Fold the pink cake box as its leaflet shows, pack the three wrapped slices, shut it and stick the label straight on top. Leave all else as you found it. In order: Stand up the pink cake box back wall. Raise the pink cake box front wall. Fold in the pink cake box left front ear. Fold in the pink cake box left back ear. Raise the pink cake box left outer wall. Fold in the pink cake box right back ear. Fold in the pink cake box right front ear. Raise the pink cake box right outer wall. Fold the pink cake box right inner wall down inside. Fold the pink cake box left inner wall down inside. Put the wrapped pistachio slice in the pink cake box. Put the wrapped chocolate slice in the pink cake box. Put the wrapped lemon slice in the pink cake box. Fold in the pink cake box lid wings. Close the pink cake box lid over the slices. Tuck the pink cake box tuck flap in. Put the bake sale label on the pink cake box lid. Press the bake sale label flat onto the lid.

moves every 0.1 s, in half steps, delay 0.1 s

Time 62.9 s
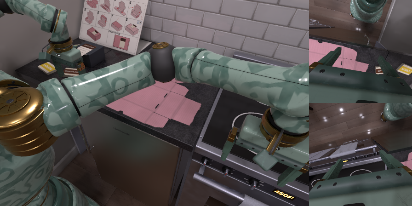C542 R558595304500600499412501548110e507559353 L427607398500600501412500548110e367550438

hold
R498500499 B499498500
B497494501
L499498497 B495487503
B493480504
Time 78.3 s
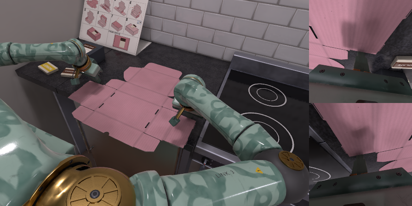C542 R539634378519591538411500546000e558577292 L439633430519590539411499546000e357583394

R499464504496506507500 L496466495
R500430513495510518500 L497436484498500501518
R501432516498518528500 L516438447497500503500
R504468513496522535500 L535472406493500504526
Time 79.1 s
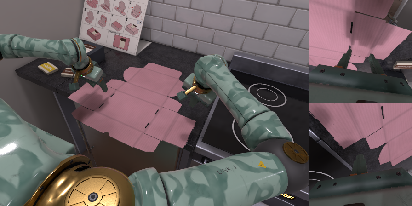C542 R540622383491595531433471568000e558573295 L450623400516593533411499546053e370574397

R506500515497530547500 L553502370493500504500
R506500515496532549500 L551500370491500505517
R506498515496532549500 L551502375490500503500
R507498517496532549500 L546508380492500502500
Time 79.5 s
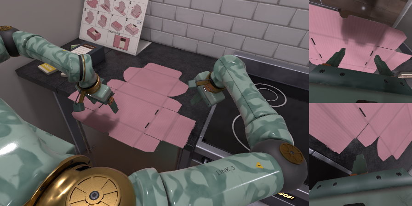C542 R542622386466588534464455582000e557576296 L461623373513595528411499546088e392568396

R509498518495532547500 L528530412494500502500
R508496519496534549500 L512552449
R508496519497532547500 L502558479e510552493
R508496519497530545500 L500548494498502501503
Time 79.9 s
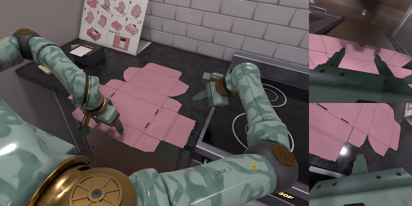C542 R544622390446573542502451587000e556580297 L465632361513596526411499546088e402573392

R506500521498528544500 L501538502
R500510527500524542500 L501530504
R483536541506514536500e467560535 L501516504
R461554553510504526500e447576555
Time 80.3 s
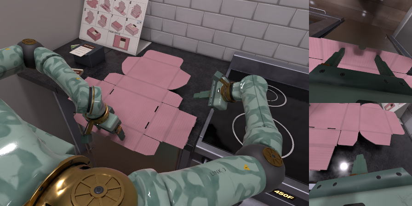C542 R544625397435555552530456585000e552587301 L465639361512596525411499547090e402578392

R444546552506500515500e448562551 L498500501
R435520548e461532539
R432500545502498499500e472512531
R433500541 L499498498
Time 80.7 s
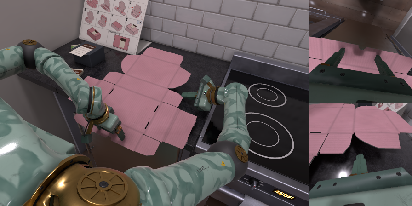C542 R531631407430549553532455583000e543596311 L465638361512596525412499547091e402578392

R458500527 L499482498
L499462498502500499500
L506446505509500495500
R499498498 L518442520516500491500
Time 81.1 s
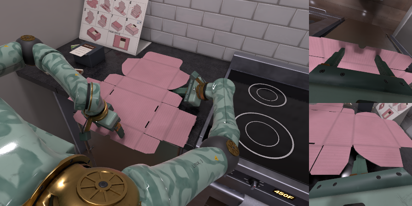C542 R525631411431549553532455584000e542596313 L466632361514595528412499547091e402572392

L545456541525500486500e522478491
L571476556533500484500
L583488561536500481500
L582492559536500481500
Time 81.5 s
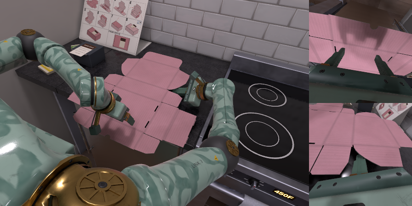C542 R525631411431549553532455583000e542596313 L478625372524585547411499546091e408570390

L560508547529500485500
L536526529521500487500
L518542518516500491500
L507546510510502493500
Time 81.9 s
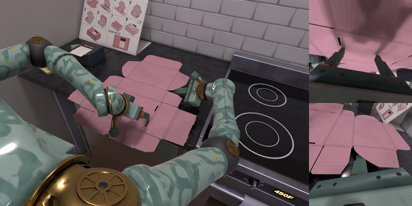C542 R525631411431549553532455584000e542596313 L488630380531573561411499546090e413575387

L502530506505502496500
hold
L499522502
hold
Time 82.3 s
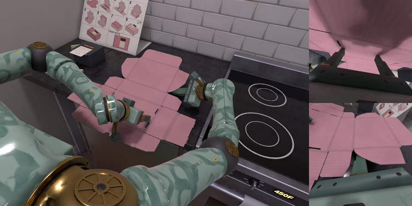C542 R525631410431549553532455584000e541596313 L488631380533570563411499546090e413577387

R501496502499502502500
R499486502493508511500
R495474504487514519500
R491468505483518522500
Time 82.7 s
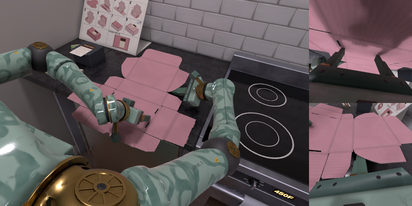C542 R524628410430547555541464584000e542596312 L488631380533570563411499546090e413577387

R490468503482518524500
R486466494479514529500 L499522502497500503500
R481464487476510532500
R478464482475508535500
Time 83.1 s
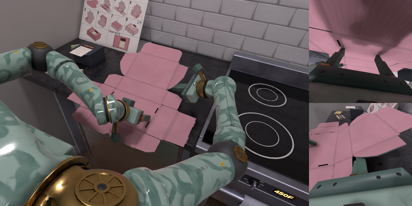C542 R522621408427541555555487582000e546595308 L488630380533570564411499546090e413577387

R474464476479504533500e506510484
R461466468490486528500e493524492
R450468458504470520500e484530503
R449482463517460501500e479524514
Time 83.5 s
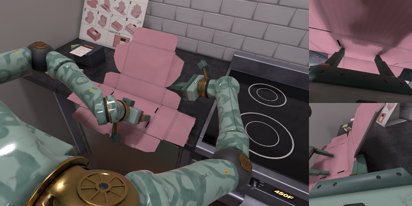C542 R517615401418532547549500587000e545599306 L488631380532570564411499546090e413577387

R458494471529458485500 L501524502
R465504475533456478500
R471510473530458474500
R474522468516458470500
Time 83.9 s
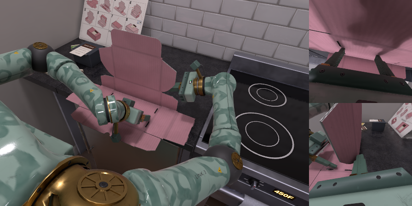C542 R509614394411538526516474595000e543599310 L488631380532570564411499545090e413577386

R474532462500462465500
R475536464487476462500
R478536469479492463500
R481534472477502463500
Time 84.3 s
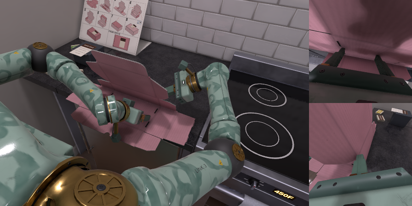C542 R506619387419558510497480598000e544595311 L488631380532570564411499545090e413577387

R485528477480504466500
R499508498489512493500
R510492520498518521500
R518486534502522537500
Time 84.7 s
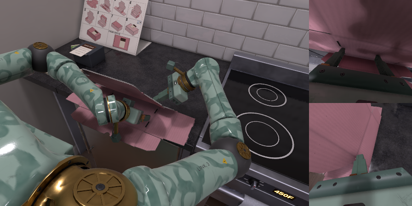C542 R505620386424564511504488599000e546594309 L488631380532570564411499545090e413577386

R522488539505526538500
R526496538499532534500
R527504536493538527500
R529508535489542526500
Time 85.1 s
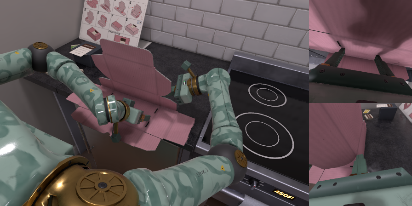C542 R509619394416545529529492596000e545598307 L488631380532570564411499545090e413577386

R534512532488544524500
R555526523492538515500
R578534510497532505500 L500516500495502504497
R594528485496518493500 L496486493493508504500
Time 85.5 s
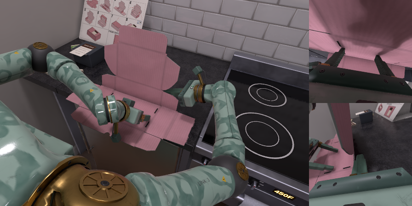C542 R520623399422538549553501585000e546602302 L488631380532570564411499546089e413577387

R594510460491504484510 L492458481491518505490
R563490446490488467507 L487452470496540501500
R525478445491474455500 L483474457499560498490
R490470447490462445507 L481490451503572495500
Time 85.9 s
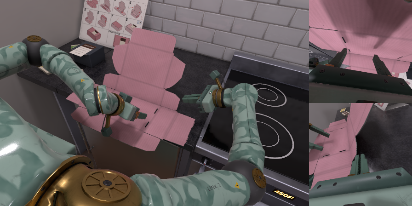C542 R534622387430560539544494589004e552595297 L485624373550572548431500572069e404574391

R474464447490454436513 L481496449502578493491e412508528
R470460446490450432500 L480498446502580493500e409500525
R472456446490450432507 L477496442502580493491
R472454448491448434500 L477496442502576493500
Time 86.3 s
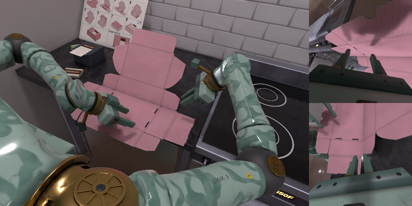C542 R528613376457589513506488599024e555582298 L481623362571569514481500598051e386575396

R471456452491448436509 L475500443502570491495
R468462462493448442500 L473510435500556487500
R458472477494446450518e482460545 L468522426499542482500
R433492505497434463500e465486567 L467536418496520474500
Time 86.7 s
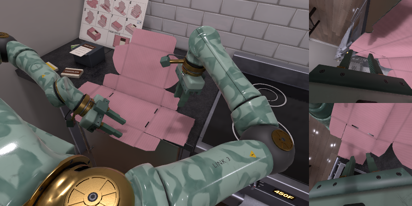C542 R520606370493600500464497593051e554571305 L475626347578561487518498598046e375578397

R409514531500422477519e449510582 L468540420495502468500
R393530548499418490500e434532588 L479526450496496478500
R389538556501420498510e424546583 L492508481
R401554552501434502500e422560569
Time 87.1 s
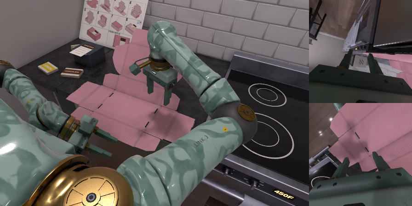C542 R501611379500600499423501563080e541576323 L471631339585550487516498599046e368598390

R417568543501452502500e425570549
R435586534500474500500e435580527
R450592523e445580512
R472576510 L499500498
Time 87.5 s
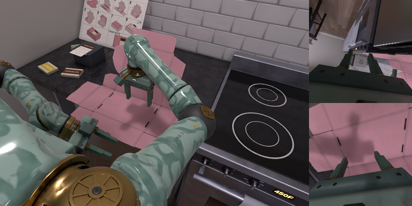C542 R486630387500600498410501544080e527591330 L472631339585551487516499599046e368598390

R490546503
R500528500
R502524499
R502520499
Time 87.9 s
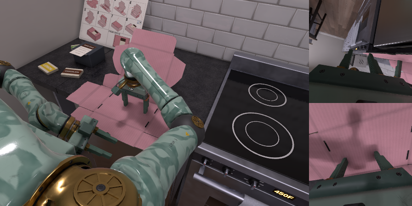C542 R485634387500600499410501544080e525596329 L472631338585551487516498599046e368598390

hold
hold
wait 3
L499500504
hold
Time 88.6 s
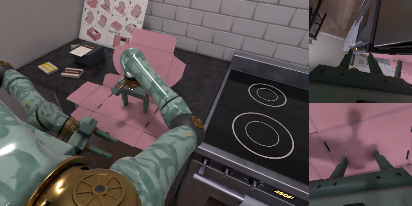C542 R485634387500600499410501544080e525596330 L471631338585551487516498599046e368598391

hold
hold
L506538505500484492500
L511570509497470484500
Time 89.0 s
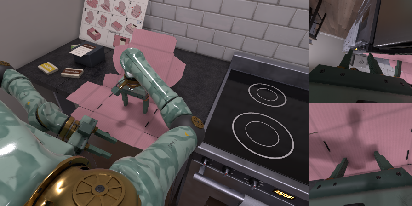C542 R485634387500600499410501544080e525596330 L472633339587549490512498599046e366602388

R502520499500500500500 L514560521499466488500
L518524532501470496500e503548462
L515486529500482500500
L504460520499492502500
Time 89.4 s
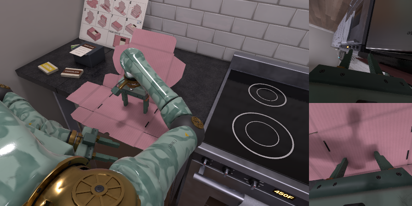C542 R485634387500600499410501544080e525596329 L475641343589544507493498600046e365615379

L496444522499498511500
L495436533500500523500
L489432547499502532500e532396566
L480432560498504536500
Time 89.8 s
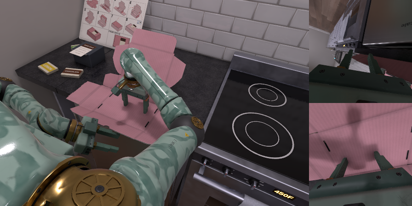C542 R485634387500600499410501544080e524596329 L474629348584554507492499600045e370602388

L473446572499500538500
L476464582499498534500
L486484594499496519500
L496504601501496504500
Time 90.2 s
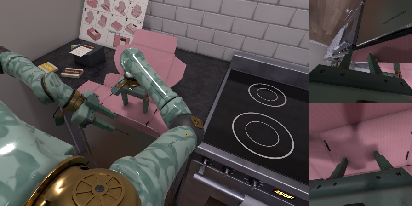C542 R485634387500600499410501544080e524596330 L469619362569572505493499600045e368581396

L499528590501498498500
L497536568501498496500
L480506518501502498500
L460476478502504501500
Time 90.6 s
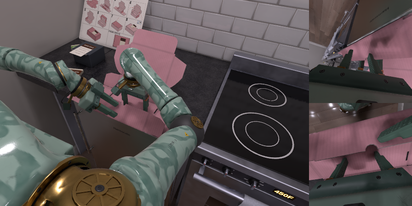C542 R485634387500600500410501544080e524596330 L468623375571570505495499600045e360582394

L454478457501506502500
L461496453501506502500
L464506454499506502500
L462508457496506501496
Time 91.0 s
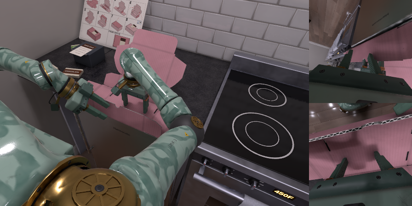C542 R485634387500600499410501544080e524596330 L460620367571571502498498600046e354581393

L446518464488510503500
L432524476479506506489
L437514500458484512500
L453498518441458518488
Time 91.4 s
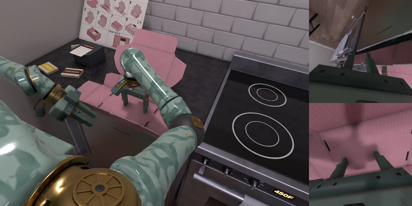C542 R485634387500600499410501544080e525596329 L448624360568573492501510600031e341580389

L463488530432444522500
L463486530428440525490
L463488530424436526500
L465490529422436525500
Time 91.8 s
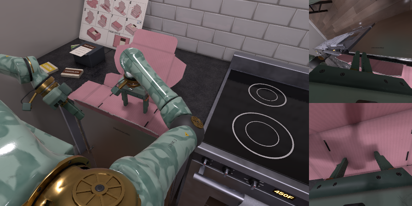C542 R485634387500600499410501544080e524596329 L439621366562576481459552575007e333575385

L469494524419438524500e470482482
L477498519419440522493
L482502516424444518500
L486504515428446517500
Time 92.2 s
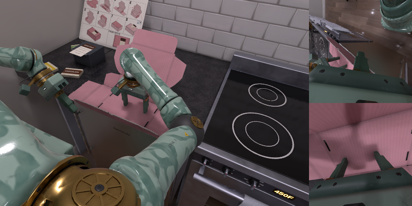C542 R485634387500600499410501544080e524596329 L433620370562571466428569511000e327573381

L487506514429448515500
L489508514427448515500
L491508513423446514500
L492508515423444514500
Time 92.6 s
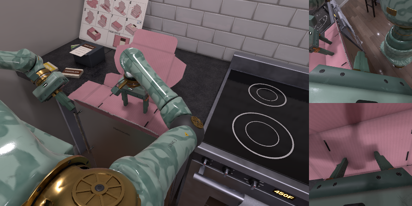C542 R485634387500600499410501544080e524596329 L430621373570557457429549449000e323575378

L491510517423444514500
L491510517427448515500
L495506512453468510500
L499502504482488503500
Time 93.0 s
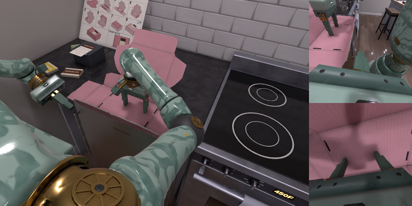C542 R485634387500600499410501544080e524596329 L428623376582541460456501410000e319576374

hold
hold
hold
hold
L502500499
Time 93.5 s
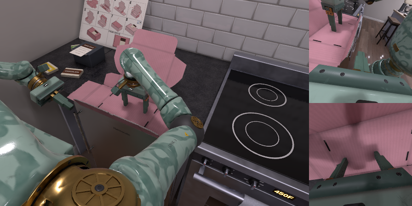C542 R485634387500600499410501544080e524596329 L428623376582541461457501410000e319576374

L504500499
hold
hold
hold
L506506515498502492500
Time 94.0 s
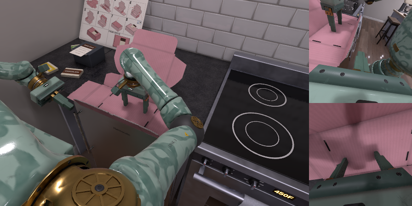C542 R485634387500600499410501544080e524596329 L428623376582541460456501410000e319576374

L513512531494504487500
L524500547e528532519
L533482555e531530520
L540474551500500500500e536528523
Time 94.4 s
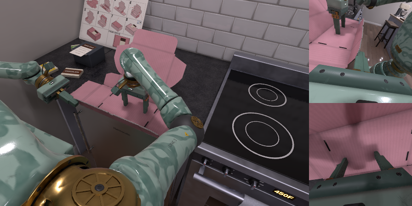C542 R485634387500600499410501544080e524596329 L432623384583535458455501411000e324582377

L548476542e540526524
L558478527e544530522
L566484512e546532522
L569490494
